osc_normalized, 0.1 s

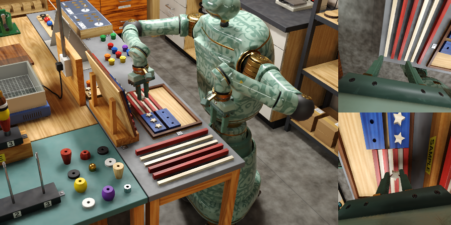R 474 -40 74, -3 10 -99, 98 19 -1, 27. L 360 378 162, -1 0 -100, 1 -100 0, 60. Base. Camera 1143 1408 1101, -40 -72 -57, -88 47 3

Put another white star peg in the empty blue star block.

[-0.042, 0.135, 0.000, -0.009, 0.000, 0.087, 1.00, 0.000, 0.000, 0.000, 0.000, 0.000, 0.000, -0.09, 0.000, 0.000, 0.000]
